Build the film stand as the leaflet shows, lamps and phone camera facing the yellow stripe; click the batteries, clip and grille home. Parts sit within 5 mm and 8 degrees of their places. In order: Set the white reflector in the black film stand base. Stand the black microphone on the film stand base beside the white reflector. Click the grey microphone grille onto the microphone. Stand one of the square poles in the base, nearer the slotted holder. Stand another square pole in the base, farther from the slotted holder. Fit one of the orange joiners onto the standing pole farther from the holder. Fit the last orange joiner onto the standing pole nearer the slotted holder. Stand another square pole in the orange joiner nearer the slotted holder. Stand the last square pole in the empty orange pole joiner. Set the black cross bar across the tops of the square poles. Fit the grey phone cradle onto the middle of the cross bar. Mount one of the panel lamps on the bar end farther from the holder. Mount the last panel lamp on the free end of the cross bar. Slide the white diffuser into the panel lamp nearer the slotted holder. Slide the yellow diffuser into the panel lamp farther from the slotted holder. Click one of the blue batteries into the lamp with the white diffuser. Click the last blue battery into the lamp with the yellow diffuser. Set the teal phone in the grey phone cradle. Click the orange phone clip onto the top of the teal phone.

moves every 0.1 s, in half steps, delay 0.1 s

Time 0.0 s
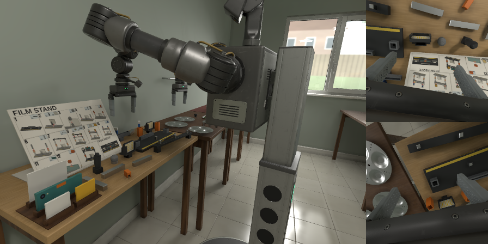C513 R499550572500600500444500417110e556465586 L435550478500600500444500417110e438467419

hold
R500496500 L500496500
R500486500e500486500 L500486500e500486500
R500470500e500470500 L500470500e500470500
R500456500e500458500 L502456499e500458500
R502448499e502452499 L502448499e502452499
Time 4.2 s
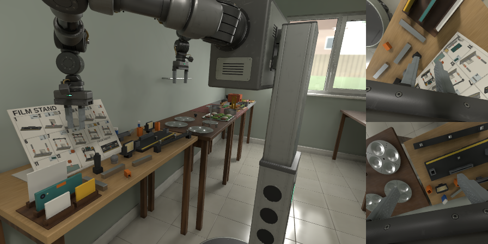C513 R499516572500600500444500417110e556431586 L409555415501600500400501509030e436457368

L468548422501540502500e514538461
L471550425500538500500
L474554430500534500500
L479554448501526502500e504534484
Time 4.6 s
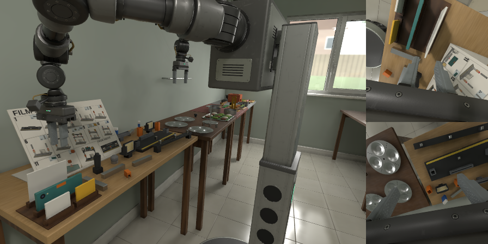C513 R499516572500600500444500417110e556431586 L402565399501600500406501535030e439464361

L486550465499518502500e502536493
L493540481498510501500e499524504
L496528493
L498512501
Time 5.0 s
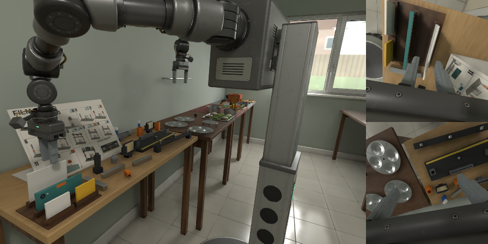C513 R499516572500600500444500417110e556431586 L400574394500600500410501544030e438469362

L500504500
hold
hold
L494500500502502501500
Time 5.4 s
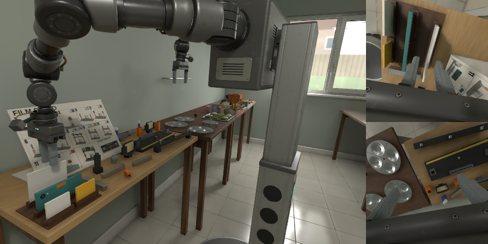C513 R499516572500600500444500417110e556431586 L400575394500600500410500544030e438470362

L487504499
L487518499
L492534500
L494536500
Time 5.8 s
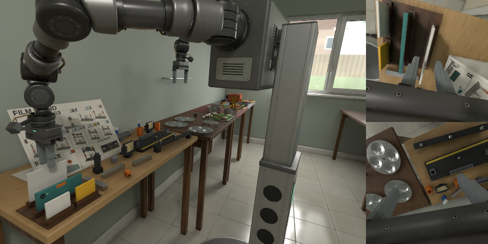C513 R499516572500600500444500417110e556431586 L398578394500600501410500544030e438472364

L498530499
L500516500
L502506501
hold
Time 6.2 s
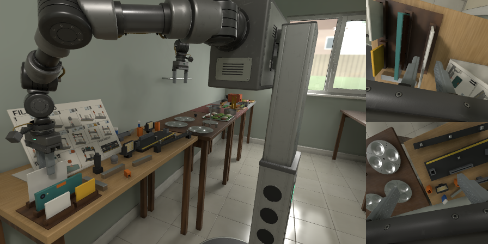C513 R499516572500600500444500417110e556431586 L398582394500600501410500544030e437474365

L502500499500500500470
hold
hold
hold
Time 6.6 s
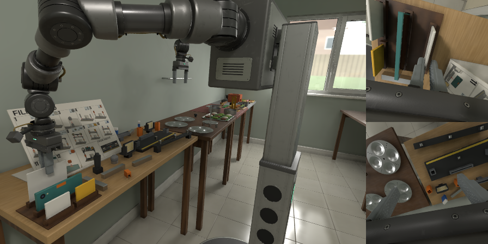C513 R499516572500600500444500417110e556431586 L398582394500600501410500544003e437475365

hold
hold
L500488500
L500472500
L501450502500498500500
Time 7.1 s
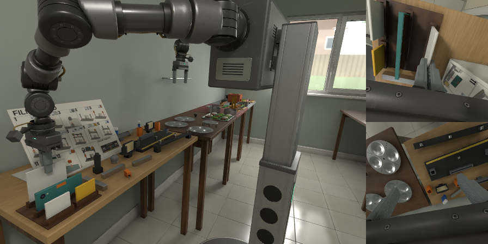C513 R499516572500600500444500417110e556431586 L397579394500600501410499544003e438473364

L502434508500496500500
L508422514500490500500
L513422525500482500500
L519428536499472498500e502466499
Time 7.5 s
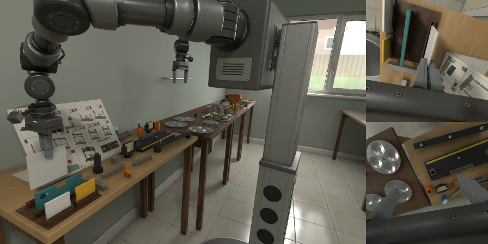C513 R499516572500600500444500417110e556431586 L399563397499600501406499535003e439466360

L522440548499466498500e496470509
L524452556499464498500e492474517
L529460558500462500500
L530470562500462500500
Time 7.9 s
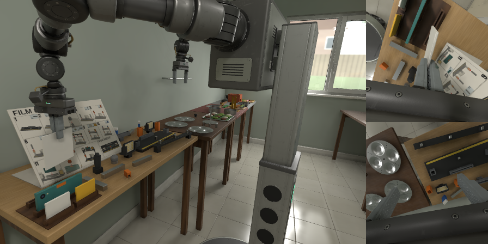C513 R498516572500600500444500417110e556431586 L404554407499600500401499513003e438461363

L532484562499462498500
L529492558501466498500
L523498552502472499500
L516500535500480500500
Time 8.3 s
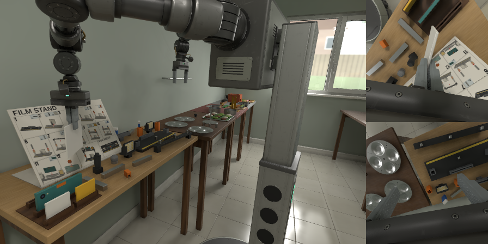C513 R499516572500600500444500417110e556431586 L410552419500600501401500489003e436461369

L512500521500488500500
hold
hold
L500498500
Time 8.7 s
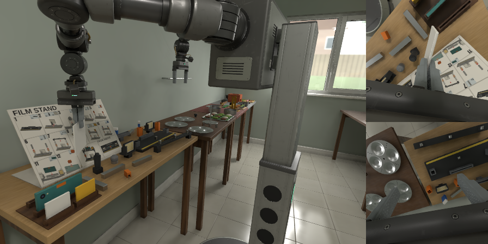C513 R499516572500600500444500417110e556431586 L411552422500600501401500483003e435461370

hold
hold
L500500500
B500500497
B500500490
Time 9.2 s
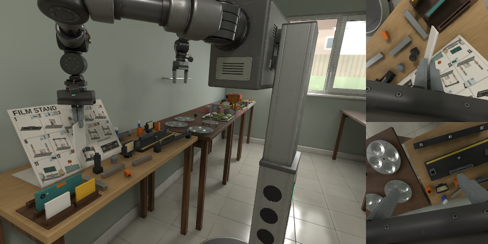C513 R499516572500600500444500417110e556431586 L411552422500600501401500484003e435461371

B500500479
L501498504 B500500467
R504500505 L502498506 B500500456
L502498506 B500500446
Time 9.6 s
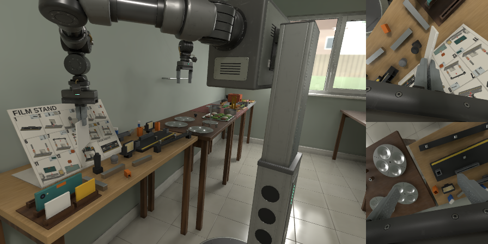C513 R513516580500600500436500423110e568431587 L410552440500600501400500494003e429461383

R505500502 B500500438
B500500430
L501498502 B500500425
R503500501 B500500420
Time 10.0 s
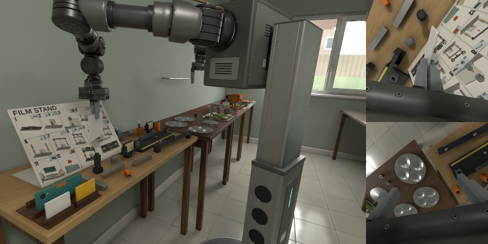C513 R537516588500600500423500436110e597431586 L411552469500600501401500512003e420461413

B500500418
B500500417
B500500417
L501500499 B500500419
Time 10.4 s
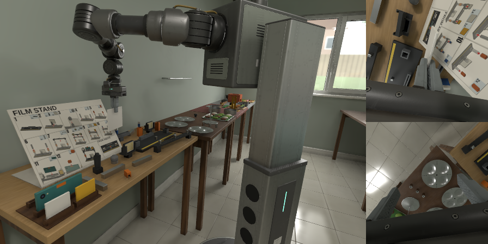C513 R578516594500600500409500459110e630431577 L424552512500600500407500538003e417461451

B500500424
B500500428
B500500435
R498500499 B500500445
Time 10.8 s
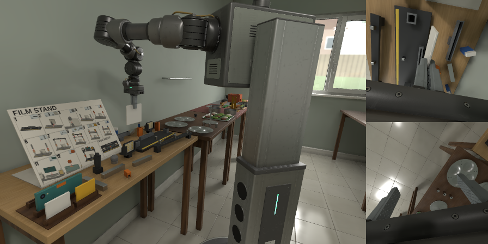C513 R604516591500600500403500475110e656431563 L439552538500600500415500553003e422461484

L498500496 B500500453
B500500464
R496498498 B500500475
R496498500 L496500498 B500500486
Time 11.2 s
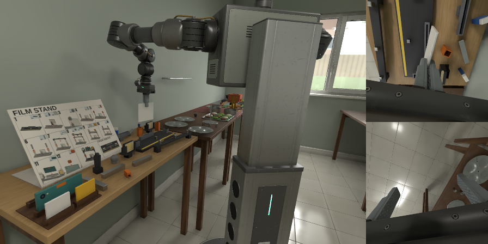C513 R621516587500600500401500487110e669431553 L451552553500600500422500563003e427461500

L496500498
hold
R498500499
hold
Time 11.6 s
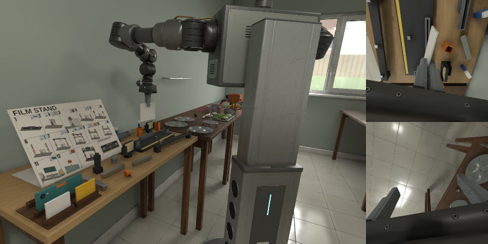C513 R621516587500600500401500487110e669431553 L450552553500600501423500563003e428461502

hold
hold
L502508501500496500500
L502520501500490500500
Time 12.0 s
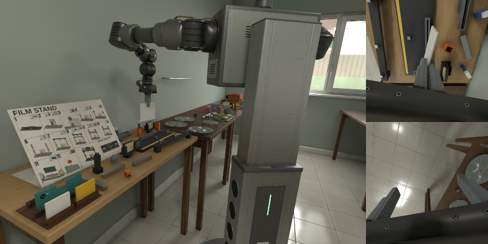C513 R621516587500600500401500487110e669431553 L451553554500600500421500562003e428462502

L503538504500484500500
L505554504500480500500
L505562504500480500500
L505562504500480500500
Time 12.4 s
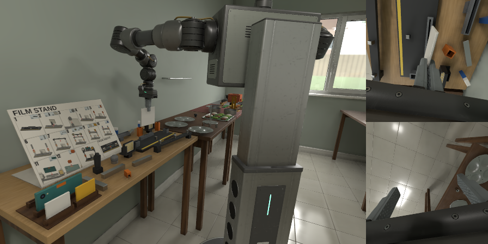C513 R621516587500600500401500487110e669431553 L451563554500600500415500552003e429467504

L504552502500486500500
L502534501
L500516500
hold
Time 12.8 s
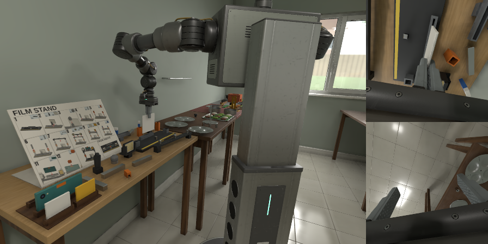C513 R621516587500600500401500487110e669431553 L452571555500600500412500547003e431472506

hold
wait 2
L495500493500498500500
L491500487500496500500
L487500485500496500500
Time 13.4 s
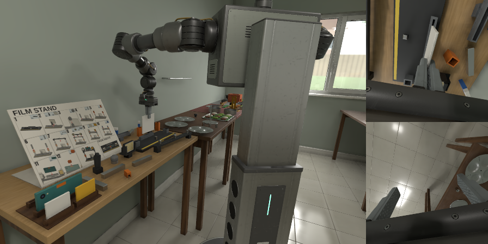C513 R621516587500600500401500487110e669431553 L450571553500600500411500545003e430472504

L488500488500496500500
L493500492
hold
hold
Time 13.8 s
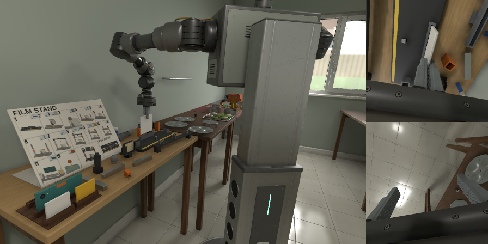C513 R621516587500600500401500487110e669431553 L449571552500600500410500544003e429472503

hold
hold
L500500500
L500504500
L501508498
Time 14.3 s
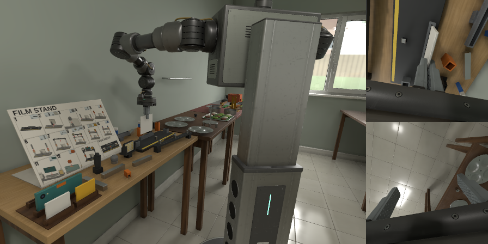C513 R621516587500600500401500487110e669431553 L449572552500600500410500544003e429472503

L501508498
L500508500
L500510500
L500512500
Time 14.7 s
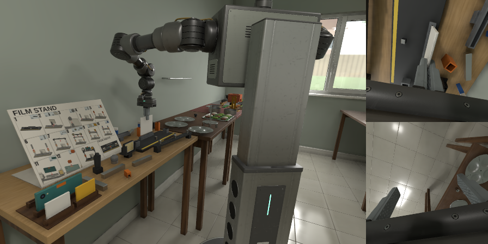C513 R621516587500600500401500487110e669431553 L449573552500600500410500544003e429473503

L500512500
L500512500
L501510498
L501510498e504500506
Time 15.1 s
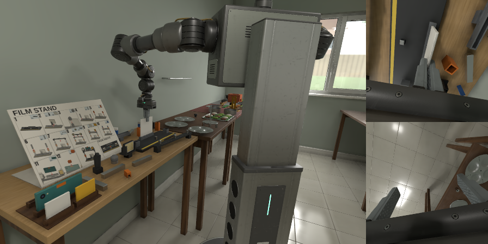C513 R621516587500600500401500487110e669431553 L449576552500600500410500544003e429475503

L500512500
L500512500
L500512500
L500510500
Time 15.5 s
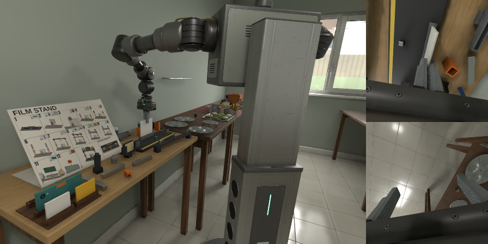C513 R621516587500600500401500487110e669431553 L449579552500600500410500544003e430475504

L500510500
L500508500
hold
hold
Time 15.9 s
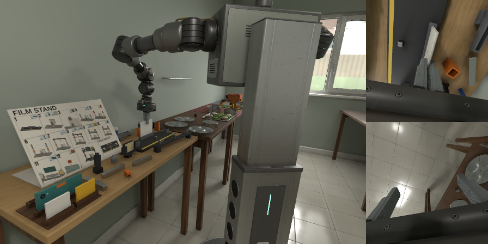C513 R621516587500600500401500487110e669431553 L449579552500600500410500544003e430476505

L500506500500500500500
hold
L500500500
hold
hold
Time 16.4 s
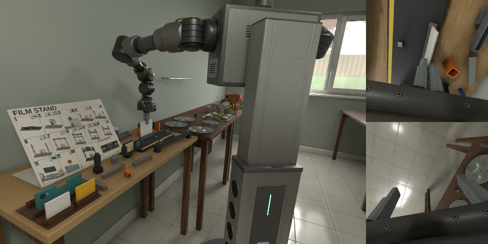C513 R621516587500600500401500487110e669431553 L449579552500600500410500544003e430476504

hold
hold
hold
L502500501500500500513
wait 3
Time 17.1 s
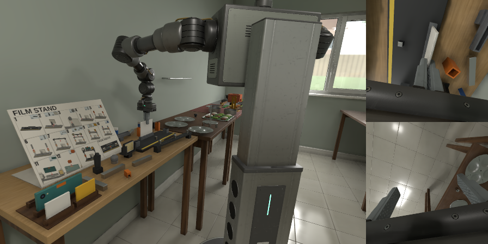C513 R621516587500600500401500487110e669431553 L449579552500600500410500544011e430476505

hold
L500490500
L499476497
L495462487
